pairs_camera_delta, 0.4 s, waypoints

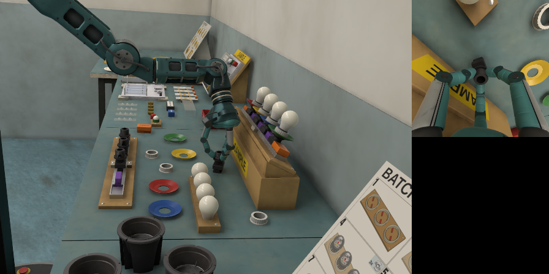R 42 50 1222, -7 94 35, -46 -34 82, 21, tips 0 -18 151, 17 10 151, -16 9 151. Base. Camera 1318, 7 -94 -34

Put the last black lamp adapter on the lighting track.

position x=-4 y=-20 z=-12 grip=-15 thumb thumb_x=+0 thumb_y=+16 thumb_z=-8 index index_x=-20 index_y=-12 index_z=-12 middle middle_x=+22 middle_y=-12 middle_z=-14 | base forward=+0 left=+0 turn_left=+0.0
